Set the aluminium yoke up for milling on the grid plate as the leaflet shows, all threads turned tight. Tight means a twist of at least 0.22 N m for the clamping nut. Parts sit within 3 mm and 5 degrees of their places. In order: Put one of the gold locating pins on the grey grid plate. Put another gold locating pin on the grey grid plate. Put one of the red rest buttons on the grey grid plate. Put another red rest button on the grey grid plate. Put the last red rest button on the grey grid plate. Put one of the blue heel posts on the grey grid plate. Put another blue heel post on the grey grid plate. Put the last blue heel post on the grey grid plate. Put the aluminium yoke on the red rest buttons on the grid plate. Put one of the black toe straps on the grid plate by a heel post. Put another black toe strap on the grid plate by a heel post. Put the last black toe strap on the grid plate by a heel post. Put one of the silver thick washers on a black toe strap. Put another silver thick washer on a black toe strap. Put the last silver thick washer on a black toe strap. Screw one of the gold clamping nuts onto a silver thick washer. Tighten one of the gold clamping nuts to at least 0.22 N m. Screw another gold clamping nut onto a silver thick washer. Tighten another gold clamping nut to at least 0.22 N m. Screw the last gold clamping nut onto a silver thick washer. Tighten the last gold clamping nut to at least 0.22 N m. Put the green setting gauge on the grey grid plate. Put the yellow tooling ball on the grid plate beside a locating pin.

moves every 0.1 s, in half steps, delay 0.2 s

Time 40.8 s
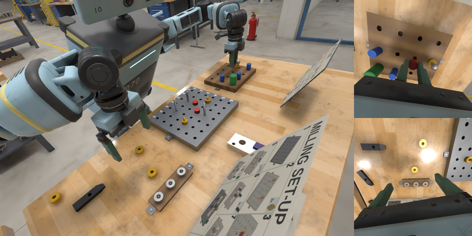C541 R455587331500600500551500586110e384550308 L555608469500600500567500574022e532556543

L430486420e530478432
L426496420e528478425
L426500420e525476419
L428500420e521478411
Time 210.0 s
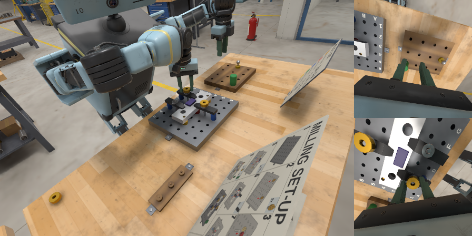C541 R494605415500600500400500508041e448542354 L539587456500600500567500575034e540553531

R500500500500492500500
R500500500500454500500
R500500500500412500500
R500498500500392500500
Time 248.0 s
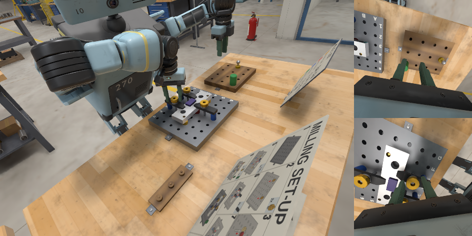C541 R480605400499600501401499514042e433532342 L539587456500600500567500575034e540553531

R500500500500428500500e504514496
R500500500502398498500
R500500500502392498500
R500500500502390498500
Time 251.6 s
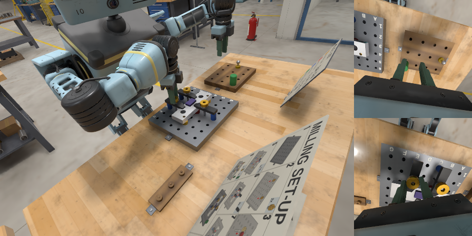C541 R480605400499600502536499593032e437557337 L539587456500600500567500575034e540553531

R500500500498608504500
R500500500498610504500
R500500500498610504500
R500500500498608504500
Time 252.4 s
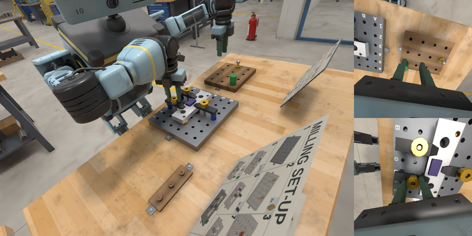C541 R480605400499600501590501456032e436550337 L538587456500600500567500575034e539552532

R498500500500608502500e496476504
R498500500500608504500
R498500500500610504500
R498500500500610504500
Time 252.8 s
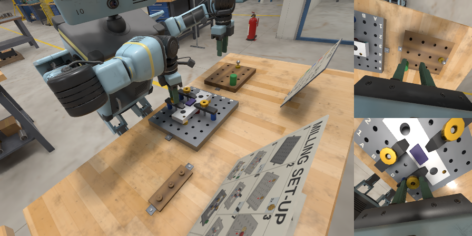C541 R480605400500600501528501404032e435545338 L539587456500600500567500575034e539552531

R498500500498608502500
R498500500498608502500
R498502500498610504500e497470510
R500502500498612504500
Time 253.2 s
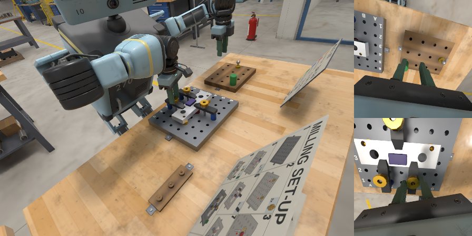C541 R480605400499600501449501414032e434541339 L539587456500600500567500575034e539553531

R500502498498614502500
R500500498498588502500
R500500498498544502500
hold
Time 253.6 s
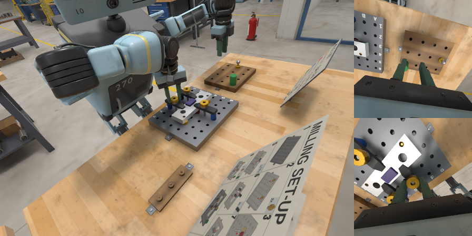C541 R480605400499600502403500477034e434536341 L539587456500600500567500575034e539552531

hold
R498500500500502500512 L509504488500500500514
R498498500 L518510471
R500484498 L531524450
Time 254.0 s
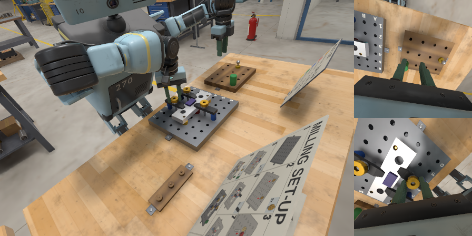C541 R480605400499600501401499488033e433534341 L539587456500600500567500575034e539552531

R500468496 L544538436
R495444488500498502500 L539554440
R485426473500490500500 L529562456
R475432451500460500500 L515552475
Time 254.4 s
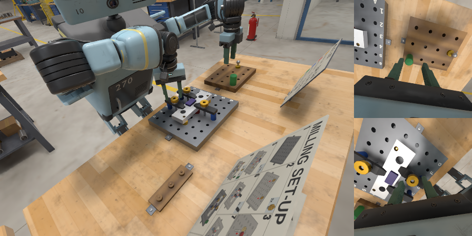C541 R480600399499600501401499488045e432533341 L546594445499600501567500574048e544552523

R466452434500428500500 L507532490
R464474430500414500500 L502516498
R466490432500410500500e442528455
R465500436500410500500e444528461
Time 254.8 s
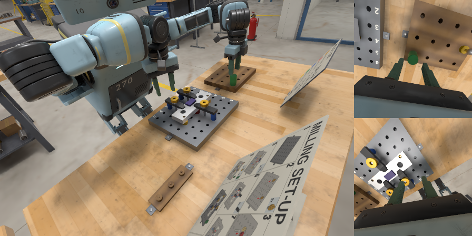C541 R474587388499600501412499452045e422531334 L549603440500600500567500574048e546555517

R467500440498410500500
R467500446500408500500
R467500448500408500500
R465500450500410500500
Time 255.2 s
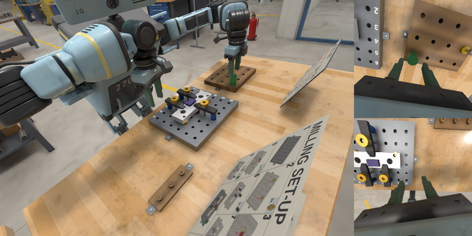C541 R466587374499600500463499407045e410537326 L549604440500600500567500574048e546555517

R465500450500410500500e447522481
R465500452500410500500
R464500454500408500500
R462500456500410500500
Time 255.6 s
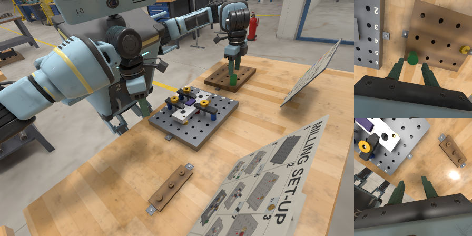C541 R458587362499600500530500405045e398544320 L549603440500600500567500574048e546555518

R460500456500410500500
R458500456500410500500e440522493
R456500456500410500500e438518497
R454500457500408500500e438520499
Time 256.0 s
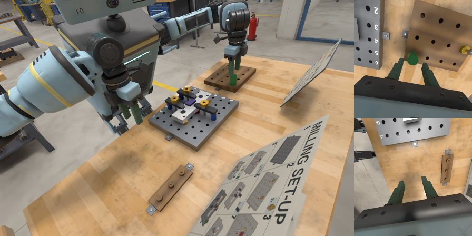C541 R450587352500600500584500446045e386551317 L549604440500600500567500574048e546555518

R452500457500408500500e436518502
R448500455500410500500
R442500455500412502500
R440498455500416502500
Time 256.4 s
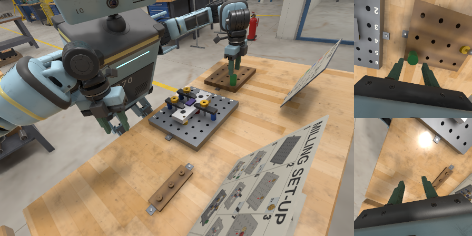C541 R439587343501600500599499512045e372555317 L549604440500600500567500574048e546555518

R442500455498424500500
R456500466498444500500
R473500478500468502500
R489500489500486502500
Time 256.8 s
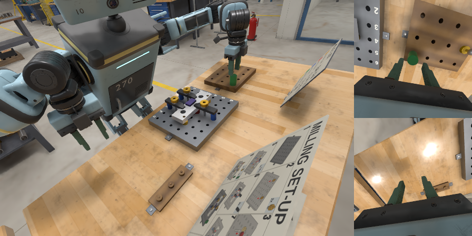C541 R426587333500600500575500566045e357559320 L549603440500600500567500574048e546555517

hold
hold
L500508500
L500518498
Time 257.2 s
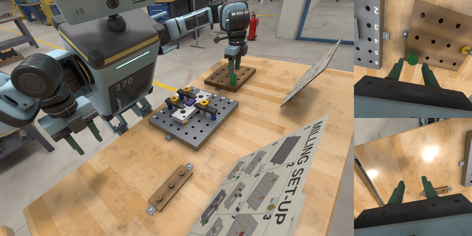C541 R424587331499600500568500573045e353560321 L549604440500600500567500574048e546555517

L500528498
L500534500
L500538502
L500534500
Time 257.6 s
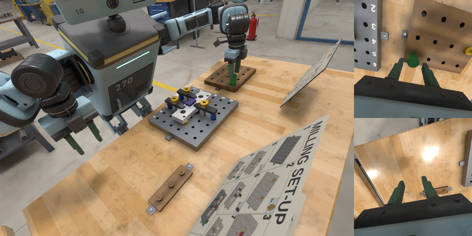C541 R424587331499600500568500573045e353560321 L549608440500600500567500574048e546557517

L500526500
L500518500
hold
hold
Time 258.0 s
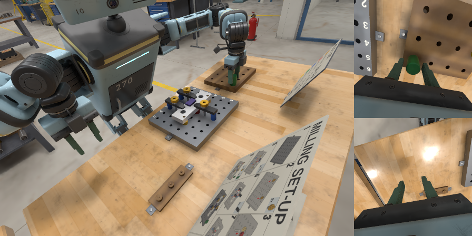C541 R424587331499600500568500573045e353560321 L549615440500600500567500574048e546559518

L500500500500502500472
hold
hold
hold
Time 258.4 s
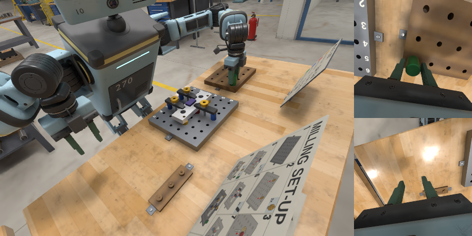C541 R424587331499600500568500573045e353560321 L549616440500600500567500574034e546560518

L500498500
L500486500
L500470498e500486500
L498446498e498478498
L496424494e498470494
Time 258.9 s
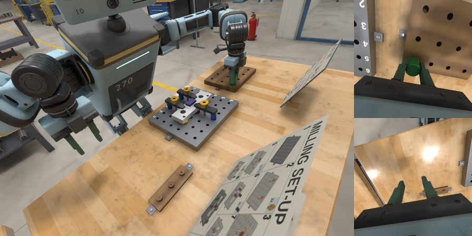C541 R424587331499600500568500573045e353560321 L549615440500600500567500574031e546559518

L489414481e503468478
L478412465e506466458
L463432444e507460440
L452456427
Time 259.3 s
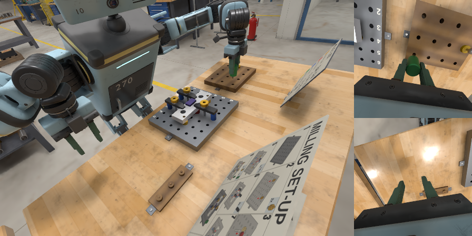C541 R424587331499600500568500573045e353559321 L548600438500600500567500574031e546554515

L447476415
L445492413
L443498413e497482410
L443498413e489478407
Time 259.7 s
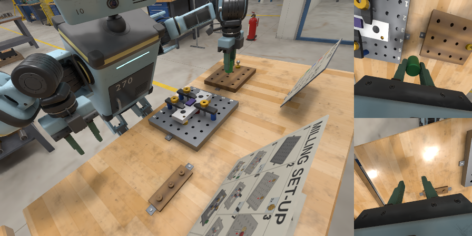C541 R424586331499600500568500573045e353560321 L538589423500600501567500574031e548547499

L443498415
L443498413498500498500
L443498413
L443498413
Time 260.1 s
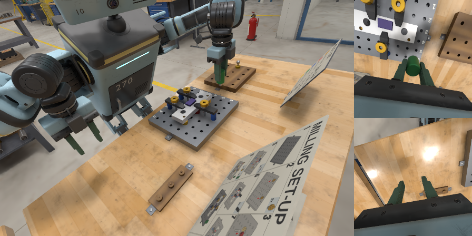C541 R424587331499600500568501573045e353560321 L525589404499600501567500574031e546543478

L443498415e459488410
L443498413
L445500413
L445510415
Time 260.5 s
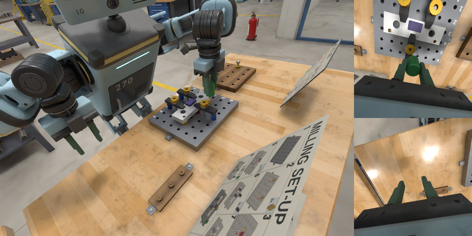C541 R424586331499600500568500573045e353560321 L512589384500600500567500574031e539541457

L448528423
L456548433
L472562454
L485566473
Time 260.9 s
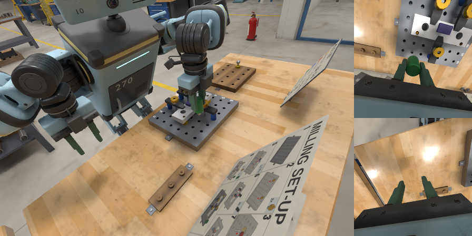C541 R424587331499600500568500573045e353559321 L499592366500600500567500574031e527543438

L497552490
L500532498
L500512500
hold
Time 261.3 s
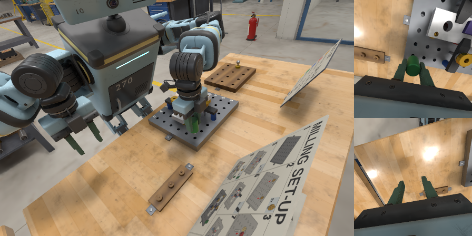C541 R424587331499600500568500573045e353559321 L495606359500600500567500574031e522550432

L500498502
hold
hold
L500504500e500496500
L500510500e498498498
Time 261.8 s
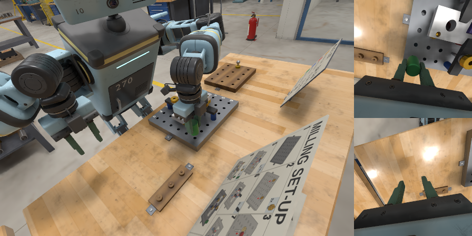C541 R424587331499600500568500573045e353559321 L495608359500600500568500574031e522551432

L498512502
L498512502
L500516500
L500516500
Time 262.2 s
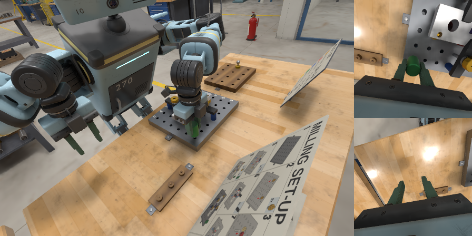C541 R424587331499600500568500573045e353560321 L495610359500600500568500574031e522551432

L500518500
L500516500
L500510500
hold
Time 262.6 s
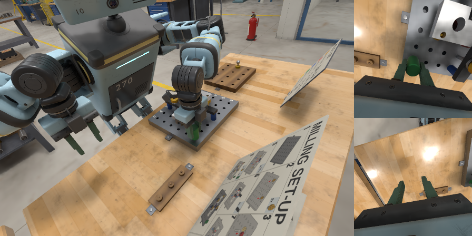C541 R424587331499600500568500573045e353560321 L495614359500600500567500574031e523554432

hold
L500502502500498500512
hold
hold
hold
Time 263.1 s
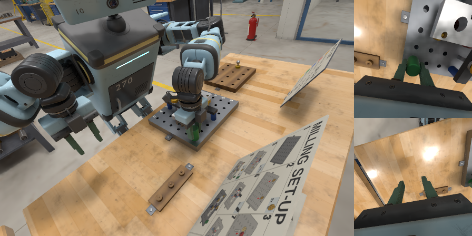C541 R424587331499600500568500573045e353560321 L495615359500600500567500574032e523554432

L500492498
L500478498
L500458500
L500438502
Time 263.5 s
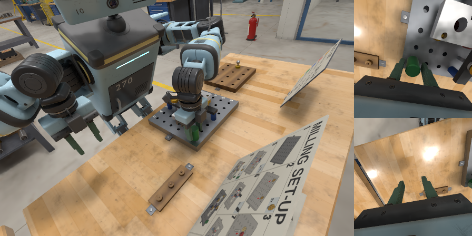C541 R424587331499600500568500573045e353560321 L495614359500600500567500574043e523554432

L507420512
L516412529
L529422552
L542446574500498500500
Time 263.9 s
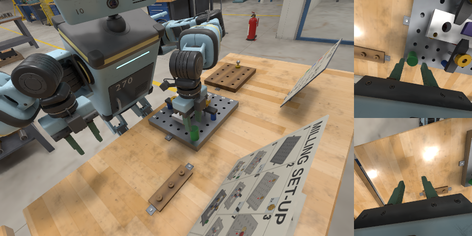C541 R424587331499600500568500573045e353560321 L496602360500600500567500574043e523548433

L551470589502496500500e557478585
L555490593502494500500e555490587
L555500593502494500500e553498595
R500500500 L555502595502494500500
